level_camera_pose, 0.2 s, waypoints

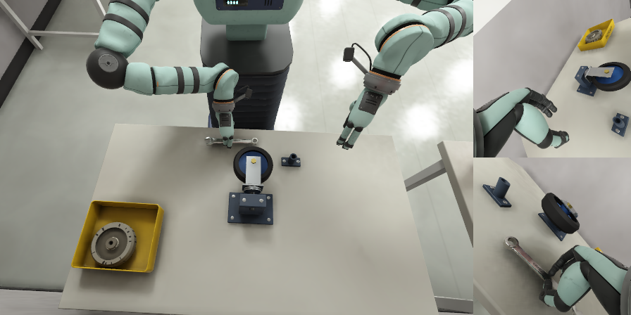R -21 705 394, 0 100 -7, 1 -7 -100, 4, tips 14 25 91, 15 46 92, 5 38 53. L 251 485 296, -1 100 0, 39 0 92, 37, tips 12 -14 105, 18 -64 106, 4 -64 105. Base. Camera 720, 1 90 43, 100 -1 0
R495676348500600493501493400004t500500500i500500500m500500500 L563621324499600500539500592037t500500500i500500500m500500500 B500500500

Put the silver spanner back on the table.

R495679349500600493501493400000t500503498i502493496
